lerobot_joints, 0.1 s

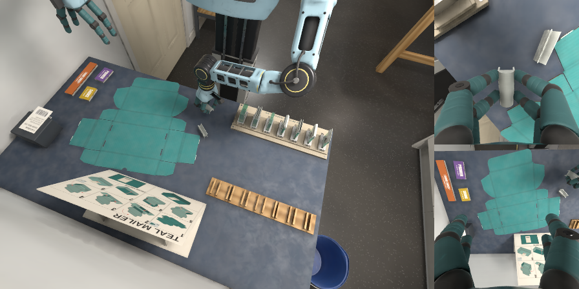R joints 89 93 -76 132 99 -100 -50, 333 -341 410, 0 0 -100, 0 100 0, 112, tips 19 -66 131, 19 66 131, -19 66 131, -19 -66 131. L joints 45 16 -103 103 -140 79 71, 240 -12 75, 1 0 -100, 89 -45 1, 17, tips 19 16 130, 19 -17 130, -19 -16 131, -19 17 130. Torso joints 880. Base. Camera 742 207 830, -41 -14 -90, -35 94 2
{"right_j1.pos": 89.4, "right_j2.pos": 92.7, "right_j3.pos": -76.1, "right_j4.pos": 132.2, "right_j5.pos": 99.1, "right_j6.pos": -99.8, "right_j7.pos": -49.8, "right_grip.pos": 100, "right_thumb_x.pos": 18.6, "right_thumb_y.pos": -65.9, "right_thumb_z.pos": 131.1, "right_index_x.pos": 18.6, "right_index_y.pos": 65.8, "right_index_z.pos": 131.2, "right_middle_x.pos": -18.6, "right_middle_y.pos": 65.7, "right_middle_z.pos": 131.2, "right_ring_x.pos": -18.6, "right_ring_y.pos": -65.7, "right_ring_z.pos": 131.2, "left_j1.pos": 45.0, "left_j2.pos": 15.9, "left_j3.pos": -103.2, "left_j4.pos": 103.3, "left_j5.pos": -139.5, "left_j6.pos": 79.3, "left_j7.pos": 71.1, "left_grip.pos": 15, "left_thumb_x.pos": 18.8, "left_thumb_y.pos": 16.0, "left_thumb_z.pos": 129.7, "left_index_x.pos": 18.6, "left_index_y.pos": -17.2, "left_index_z.pos": 130.3, "left_middle_x.pos": -18.6, "left_middle_y.pos": -16.5, "left_middle_z.pos": 130.7, "left_ring_x.pos": -18.6, "left_ring_y.pos": 16.9, "left_ring_z.pos": 130.2, "t1.pos": 880.2, "forward.pos": 0.0, "left.pos": 0.0, "turn_left.pos": 0.0}

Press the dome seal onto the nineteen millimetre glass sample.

{"right_j1.pos": 89.4, "right_j2.pos": 92.7, "right_j3.pos": -76.1, "right_j4.pos": 132.2, "right_j5.pos": 99.1, "right_j6.pos": -99.9, "right_j7.pos": -49.7, "right_grip.pos": 100, "right_thumb_x.pos": 18.6, "right_thumb_y.pos": -65.8, "right_thumb_z.pos": 131.2, "right_index_x.pos": 18.6, "right_index_y.pos": 65.7, "right_index_z.pos": 131.2, "right_middle_x.pos": -18.6, "right_middle_y.pos": 65.7, "right_middle_z.pos": 131.2, "right_ring_x.pos": -18.6, "right_ring_y.pos": -65.7, "right_ring_z.pos": 131.2, "left_j1.pos": 48.8, "left_j2.pos": 21.1, "left_j3.pos": -106.1, "left_j4.pos": 110.2, "left_j5.pos": -138.1, "left_j6.pos": 78.5, "left_j7.pos": 61.4, "left_grip.pos": 2, "left_thumb_x.pos": 18.7, "left_thumb_y.pos": -9.8, "left_thumb_z.pos": 116.4, "left_index_x.pos": 18.6, "left_index_y.pos": 21.2, "left_index_z.pos": 106.4, "left_middle_x.pos": -18.6, "left_middle_y.pos": 21.8, "left_middle_z.pos": 105.9, "left_ring_x.pos": -18.6, "left_ring_y.pos": -20.0, "left_ring_z.pos": 106.8, "t1.pos": 880.0, "forward.pos": 0.1, "left.pos": -0.1, "turn_left.pos": 0.0}
